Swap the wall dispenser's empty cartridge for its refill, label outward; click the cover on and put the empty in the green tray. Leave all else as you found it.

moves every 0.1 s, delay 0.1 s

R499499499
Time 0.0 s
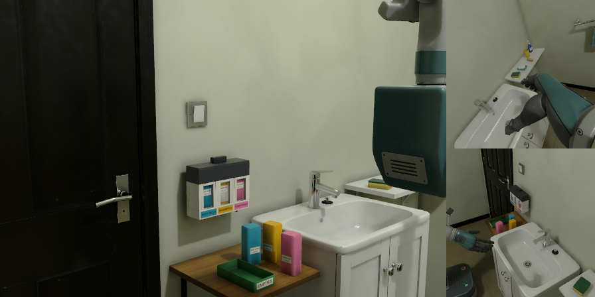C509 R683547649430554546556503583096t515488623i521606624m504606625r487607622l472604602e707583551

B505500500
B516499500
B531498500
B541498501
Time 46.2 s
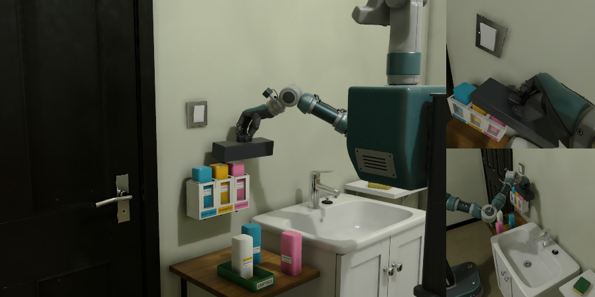C509 R512554664462592493430477567015t516530625i521561625m504559625r487557622l472557609e621550632

R453501471493500494500
R461501475495500495500
R474501482497500497500
R484500489498500498500
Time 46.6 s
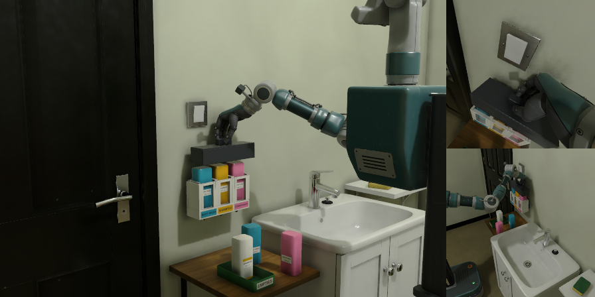C509 R496555654469594485428487569015t516530624i521561625m504559625r487557622l472557609e604546628

R493499495
hold
hold
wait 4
R500500497
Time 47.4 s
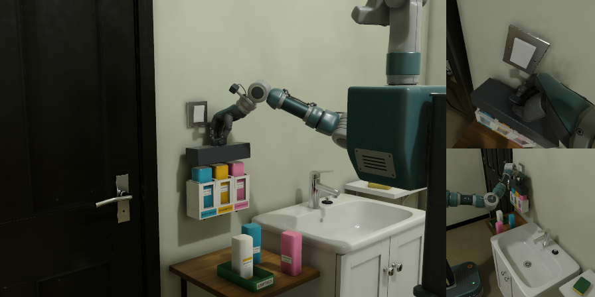C509 R494555653470594484428488569015t516530624i521561625m504559625r487557622l472557609e602545628

hold
hold
hold
R502506498502499503500e508506502
R504514499504497506500
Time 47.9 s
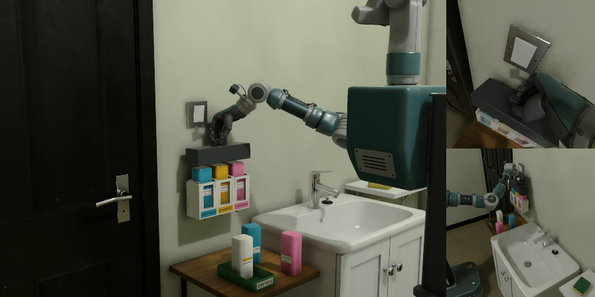C509 R494556653469594485428487568015t516530624i521561625m504559625r487557622l472557609e603546628

R506525499504498506500
R505528498503499504500
R503526497502500502500
R500519497
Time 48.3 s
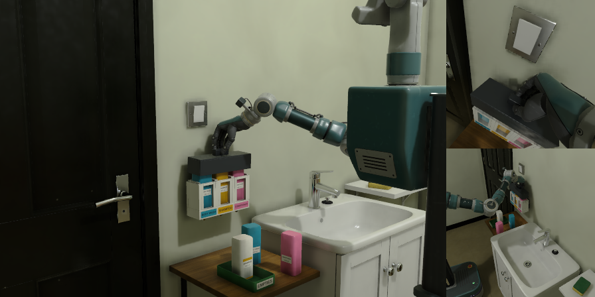C509 R496566653463592488428480566015t516530624i521561625m504559625r487557622l472557609e609554628

R499511497t498515496r501497499
R499506497
R497501495
R495501494501500499500
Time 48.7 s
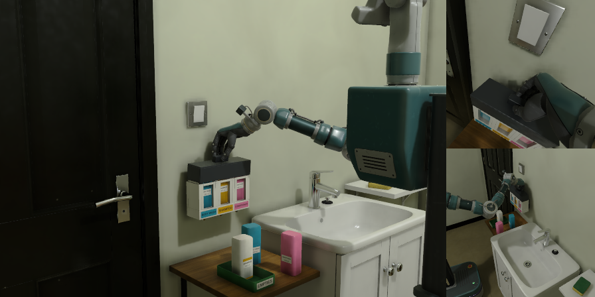C509 R495569652463592488428479566016t515530625i521561625m504559625r488557622l472557609e610556627

R494501496
R495500500
R495501502
R495501503500500499500
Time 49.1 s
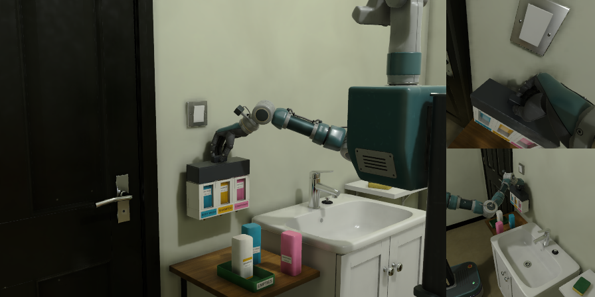C509 R494569653464592489428479566016t515529625i521561625m504559625r488557622l472557609e608555626

R496501503498500498500
R498501501497500497500
R500502500497500498500
R501502498
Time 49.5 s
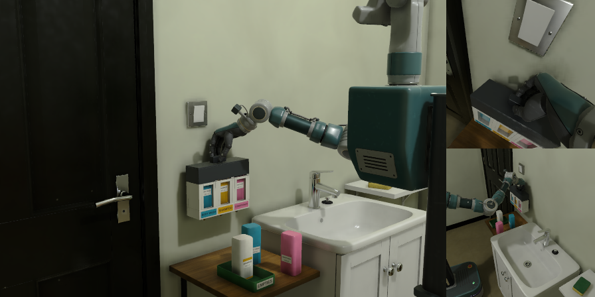C509 R493570653467593486427484567016t515529625i521561625m504559625r488557622l472557609e605554626

R502502498
Rt500516496m500497499
hold
hold
R500502498
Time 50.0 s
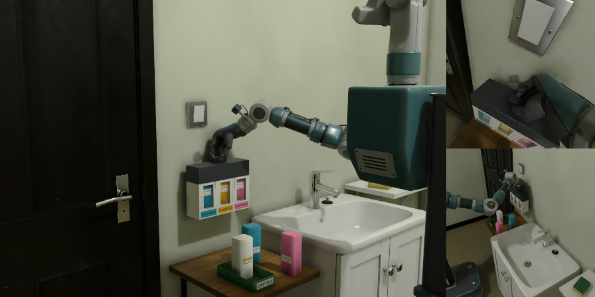C509 R494570653467593486427484567016t515529625i521561625m504559625r488557622l472557609e606554626

R500504498
R500507498
R500509498500500499500
R499512499
R499514499
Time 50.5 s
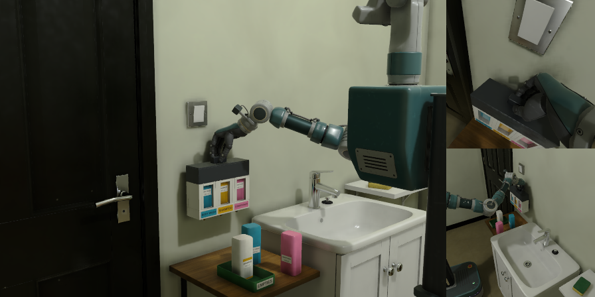C509 R494570653466593486427483566015t516530625i521561625m504559625r488557622l472557609e606554626

R500516499
R500519499t501516495i500493498m500496498r500498499
R500521499
R499523499
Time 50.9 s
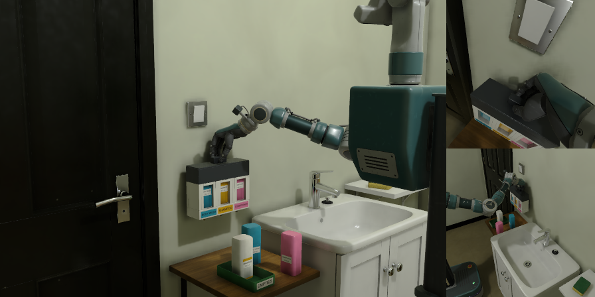C509 R494571653466593486427483566015t516530624i521561625m504559625r488557621l472557609e606555626

R499525499r499499500
R499527499
R499529500
R499532500
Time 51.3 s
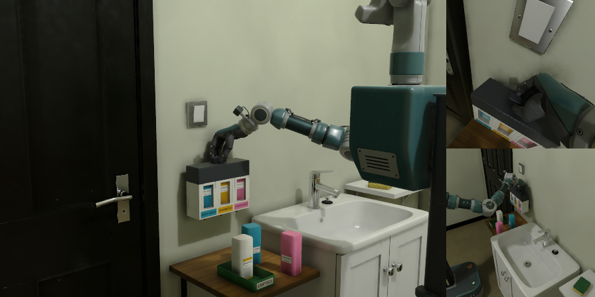C509 R494571653465593487427482566015t516531624i521562626m504560625r488558621l472557609e606555626

R499534500r500499500
R497502502499500499500
R497502501
Rr499500500
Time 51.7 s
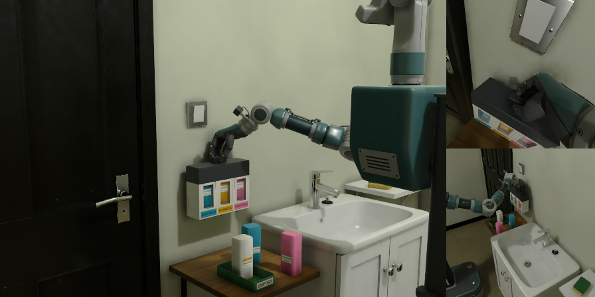C509 R494570653466593487426483566016t516528625i521560625m504558625r488558621l472557609e606555626

R500503498499501500500r500499500
hold
Rr500499500
R499502498
R499499498500500499500
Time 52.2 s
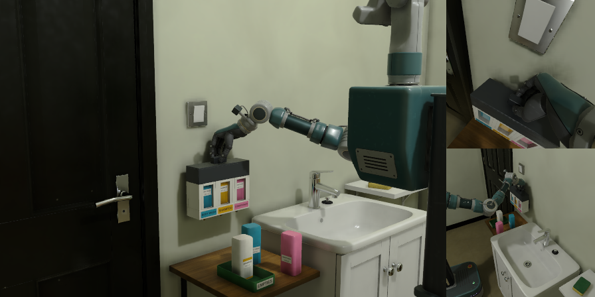C509 R494570653466593486427484566015t516529624i521560625m504558625r488557621l472557609e606555626

R500497498
R499496498
hold
hold
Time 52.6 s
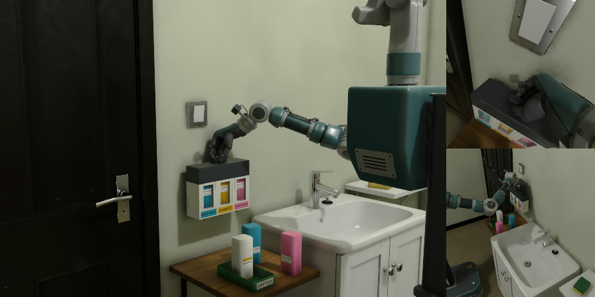C509 R494570653468594486427485566016t516529625i521561625m504559625r488557621l472557609e606554626

Rt501516496
Rt500508498i500497499m500498499
Rt500499500i500501500m500501500
R499496498r500501500l500501500
R500494498t500499500i500502500m500502500r500502500l500502500
R501488497t500499500i500502500m500502500r500503500l500503500
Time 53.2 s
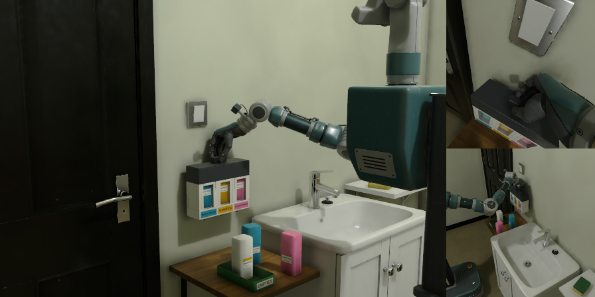C509 R494569653467593486427484566019t515527625i521562626m504560625r488558621l472558609e605554626

R504481496500501501500t500497500i500503500m500504500r500504500l500504500
R513477490500504506500t500492500i500509500m500511500r500511500l501510500
R524478482499506511500t500488500i500514500m500515500r500512500l500519500
R535483475499507514500t500485500i500517500m500518500r500515501l499520501
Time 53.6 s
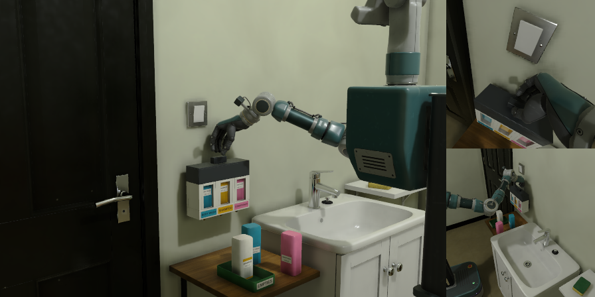C509 R498561650460591487431479570037t515520625i521572626m504571625r488569621l473569610e611556628

R539487472500507514500i500513500m500513500r500515501l500517500
R541495469500507513500m500508500r500512500l500509499e546528496
R541499468501505511500
R535502472501504508500
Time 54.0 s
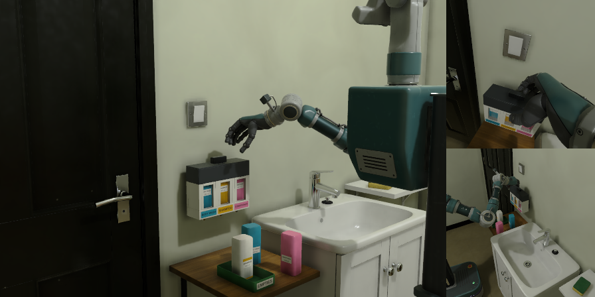C509 R514557639443581491443468575060t515509625i522584626m504584625r487584622l472586609e630567627

R528501478501503506500
R518502485
R511501490500500502500
R504501495500500501500
